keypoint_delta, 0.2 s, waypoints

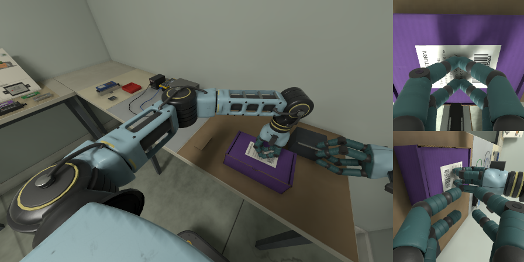R 378 337 221, -72 50 48, -42 -87 27, 16, tips 19 -3 130, 19 29 131, -19 28 131, -19 -3 130. L 260 421 300, 0 100 0, 84 0 -54, 0, tips 18 5 131, 19 -5 131, -19 -3 130, -19 7 131. Base. Camera 511, 0 71 70, 100 0 0

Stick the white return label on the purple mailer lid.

R501501501497495500501503498t500500499i500500500m500500500r500500500 L501502501500501498500501498t500497499i500506498m500504498r500497498 B500500500
